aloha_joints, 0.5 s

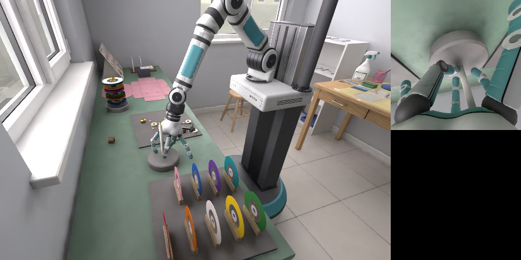R joints -14 41 111 39 10 -58, 606 170 46, 30 19 -93, 76 54 36, 44, tips 0 3 139, 110 -35 130, 26 36 146, -25 34 146, -112 -37 129. Torso joints 650. Base. Camera 720 864 606, -29 -79 -54, -94 33 2
[-0.251, 0.709, 1.942, 0.679, 0.181, -1.010, 0.28, 0.000, 0.003, 0.139, 0.110, -0.035, 0.130, 0.026, 0.036, 0.146, -0.025, 0.034, 0.146, -0.112, -0.037, 0.129, 0.650, 0.000, 0.000, 0.000]

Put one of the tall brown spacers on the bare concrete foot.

[-0.244, 0.675, 1.977, 0.643, 0.190, -0.982, 0.23, 0.000, -0.024, 0.145, 0.109, -0.035, 0.132, 0.017, 0.024, 0.146, -0.017, 0.023, 0.146, -0.113, -0.037, 0.129, 0.651, 0.000, 0.000, 0.000]
